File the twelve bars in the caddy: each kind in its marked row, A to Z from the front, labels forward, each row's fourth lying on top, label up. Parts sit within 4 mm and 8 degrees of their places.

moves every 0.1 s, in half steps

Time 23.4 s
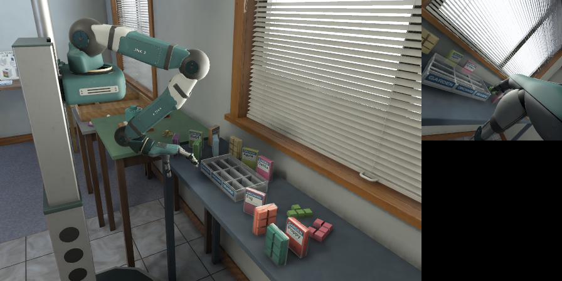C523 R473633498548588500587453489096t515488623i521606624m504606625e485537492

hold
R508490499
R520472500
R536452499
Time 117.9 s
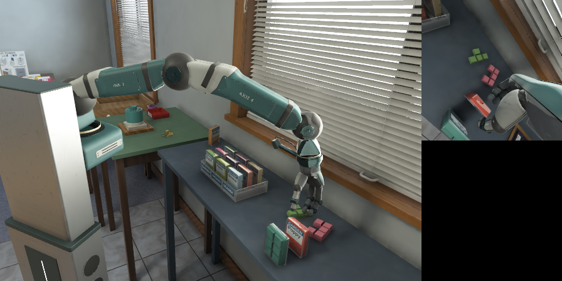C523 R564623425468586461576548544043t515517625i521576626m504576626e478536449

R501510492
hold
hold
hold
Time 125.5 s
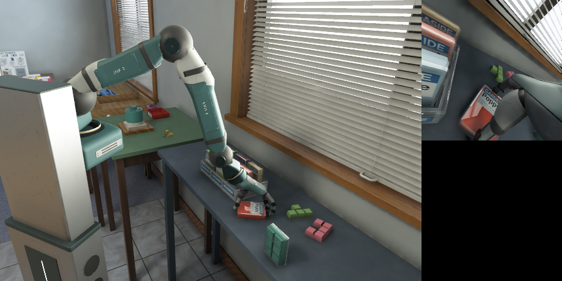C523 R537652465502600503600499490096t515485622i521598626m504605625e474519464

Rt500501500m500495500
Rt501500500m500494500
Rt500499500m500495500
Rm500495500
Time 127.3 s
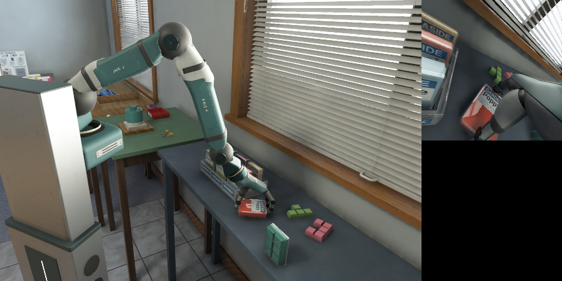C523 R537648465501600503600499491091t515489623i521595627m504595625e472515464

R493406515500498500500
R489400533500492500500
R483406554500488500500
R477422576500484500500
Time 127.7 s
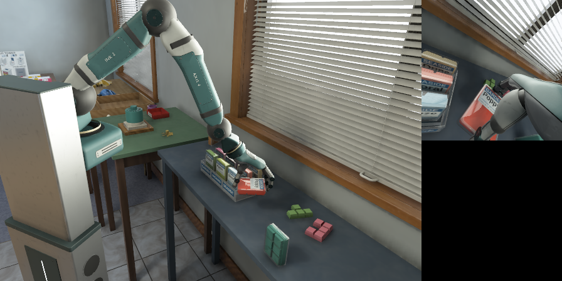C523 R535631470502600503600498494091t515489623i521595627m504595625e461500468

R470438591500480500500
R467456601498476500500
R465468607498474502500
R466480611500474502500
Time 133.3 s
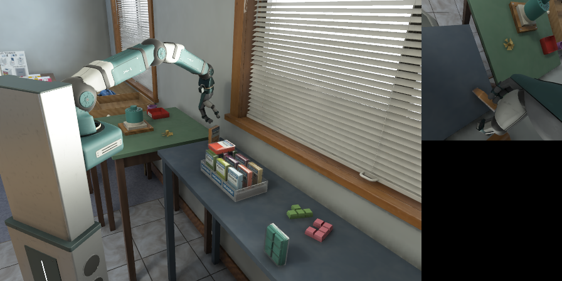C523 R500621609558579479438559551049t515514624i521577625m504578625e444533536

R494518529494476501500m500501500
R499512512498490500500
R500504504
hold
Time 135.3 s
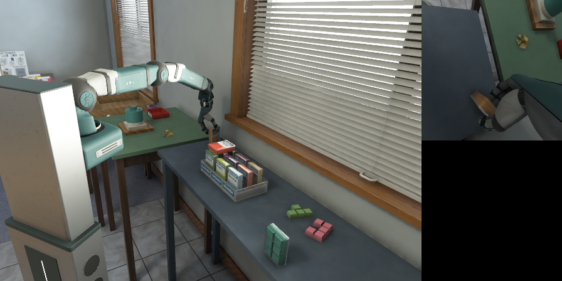C523 R500639612560578482435560546029t515525624i521569625m504569625e444554540

Rt502529491i499481495m501491497
Rt502521493m500492497
Rt502520493i499483494m500489496
R500498498500504500500i500482494
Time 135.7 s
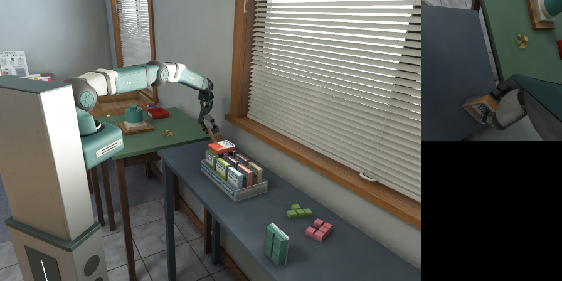C523 R500639612559578482435560546019t515531623i520565625m504566624e444554540

R501488490500514502500
R502474478500528504500t502521492m501490497
R503460462501546506500
R506454449501560508500
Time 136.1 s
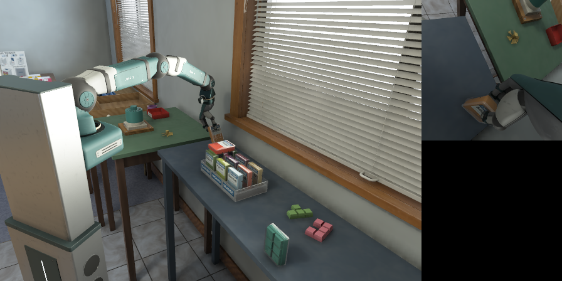C523 R501633606550580468446558561019t515531623i522564624m505565625e445546539

R507458443501568510500
R505466441501572510500
R507478441499572510500
R507486439499572508500
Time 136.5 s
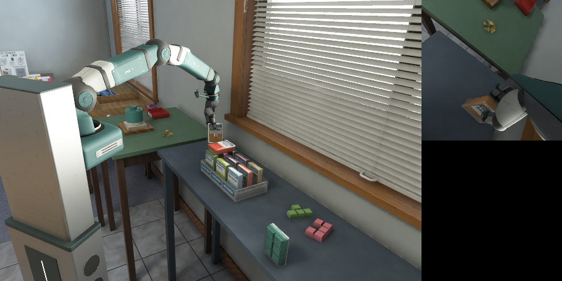C523 R501627592523583449480555581019t515531623i522564624m505565625e448533533

R509494439499572508500
R509498439499574508500
R509504439499574506500
R509510439499572506500
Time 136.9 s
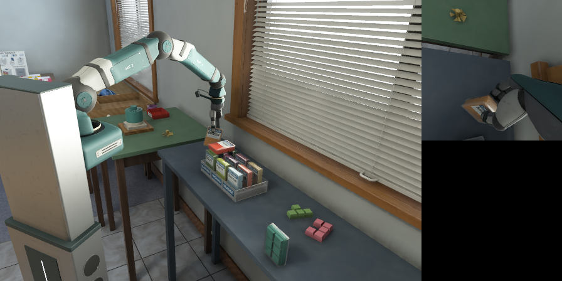C523 R501628579489583446522555580019t515531623i522564624m505565625e451526527

R507518441499568506500
R505524447498560504500
R503528462498544504500
R502528478500524502500
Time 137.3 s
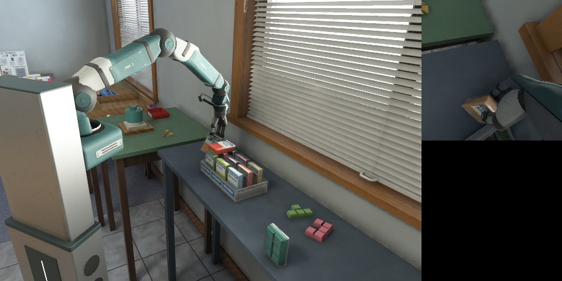C523 R501633570467582453548557566019t515531623i522564624m505565625e455524522

R501518490500510500500t503521493m500490496
hold
hold
hold
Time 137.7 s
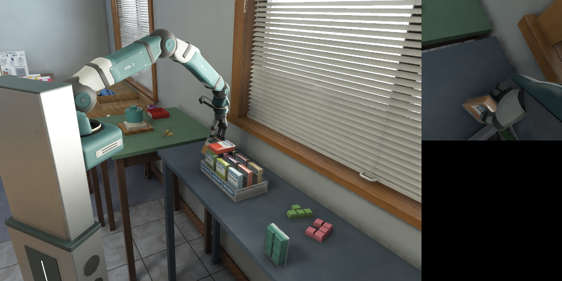C523 R501634569466582454550557565019t516530623i522564624m505565625e455524522

R500506500
R500514500502500498500
R500518500
R500516500t502517494i499488496m500493497
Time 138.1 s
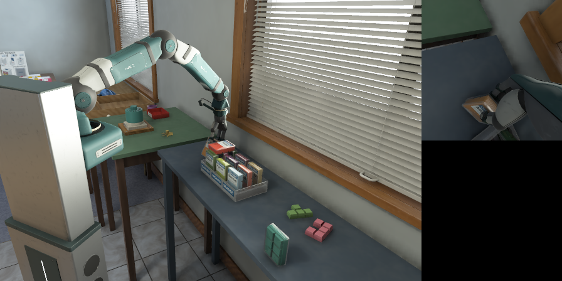C523 R502637569466583455550556565019t516530623i522564624m505565625e456525522

R499516506t501506499i500496499m500498499
R499514512498500502500t500499500i500501500m500501500
R505512514t499497500i500503500m500504500
R513508513498502502500t499500500i500501500m500502501
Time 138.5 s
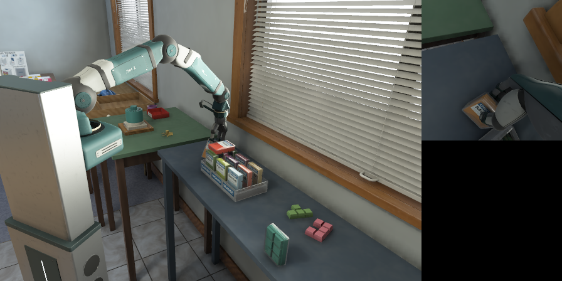C523 R502640571466582454550557565023t517528624i522566625m504566625e456529524

R519506512498502502500t499498500i500502500m500503500
R521508514498502502500t499493500i500506500m500506500
R517514515498502502500t499480500i500519500m500518500
R513518511498502502500t499493500i500507500m500506500
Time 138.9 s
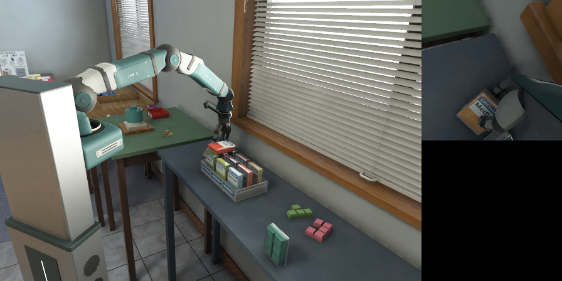C523 R506642574463580453550560563046t516517624i522578625m504578625e458537525

R508518505t500486500i499514500m500513500
R504518502502500498500t500495500i499505500m500504500
R500516500506500495500t500483500i499517500m500516500
R496512496507500491500t500493501i500507501m500503500
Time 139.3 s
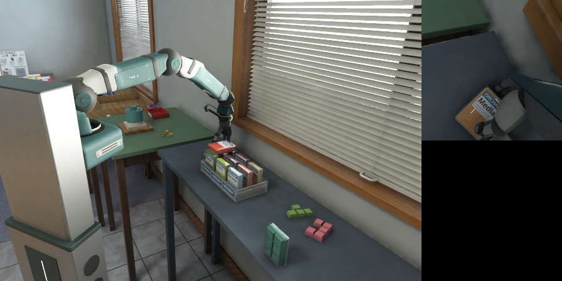C523 R507646575464581454551558563063t515509624i521587625m504586625e459540526

R493504493513498487500t500487500i500514500m500513500
R491502491516498481500t500495500i500506500m500505500
R491502491520498478500t500485499i500516497m500517500
R491506491522498476500t500494500i500503500m500509500
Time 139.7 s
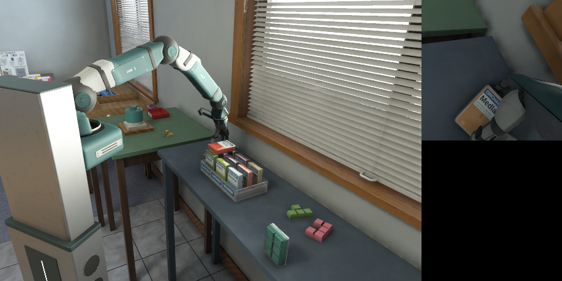C523 R505647573477591465557542571095t515493624i521604624m504601626e457530524

R493510493522498476500t500487496i500511495m500520495
R495510494518498478500t500491496i500506497m500512496
R498508498511498487500m500507497
hold
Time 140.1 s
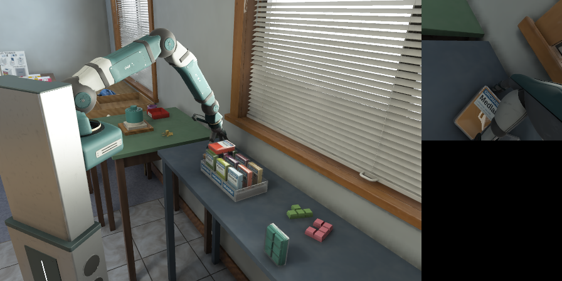C523 R505649573489596476560526576096t515483620i521608623m504614622e455524522

Rm500498500
hold
Rt500498498i500507496m500501499
R498502498504504498500i500507496
R498504496509506493500t500498499i500506496
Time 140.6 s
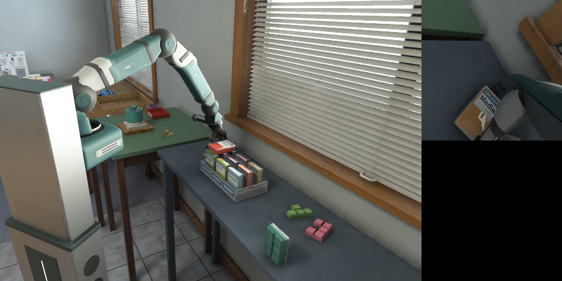C523 R505649573489597477561525575096t515481619i521610622m504614621e455524522

R497506494515506489500
R497508494519504484500
R496510496519502482500
R496510496519500482500t500505503i500493503m500495503
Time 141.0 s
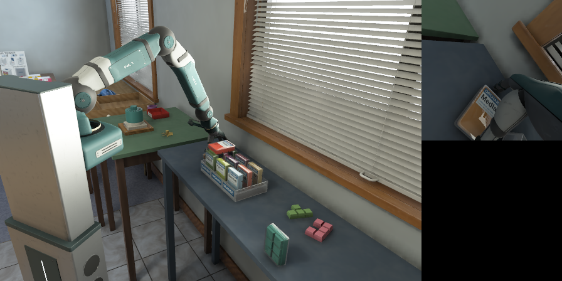C523 R505651572497599487565512575096t515480619i521611622m504614621e455522521

R498510496513500485500i500491503
R498506496509500491500t500506503m500495503
R498504498506500495500t500505503i501495501m500495503
Rt500504502m500495502
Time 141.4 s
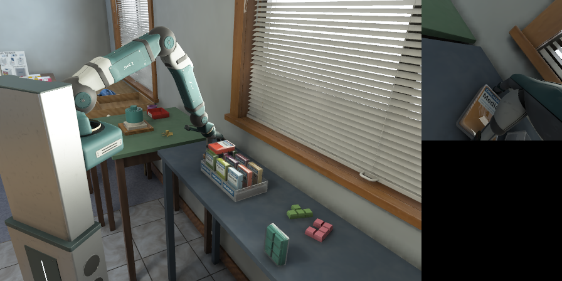C523 R505652572507600496566499575096t515484622i521599626m504609624e455522521

R500500500500500500500t500500499i501505499m500494501
Rm500494500
hold
R500502502m500495500
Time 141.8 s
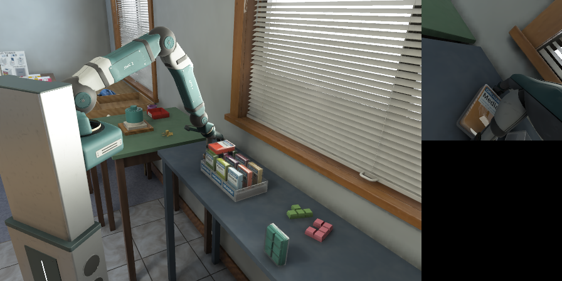C523 R505653572506600496566499575096t515485621i521601626m504602625e455522521

Rt500498499m500495500
Rt500497499m500495500
Rm500495500
Rm500495500
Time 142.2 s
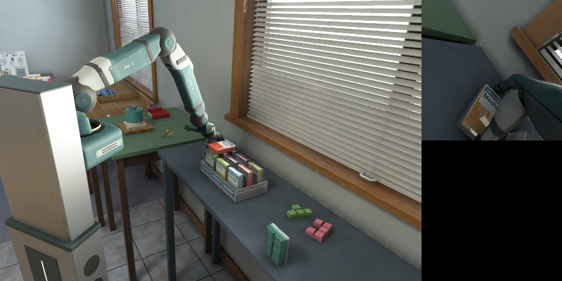C523 R505653572506600496566499575096t515482620i521602626m504596625e455523522

Rm500495500
Rm500495500
Rm500495500
Rm500495500
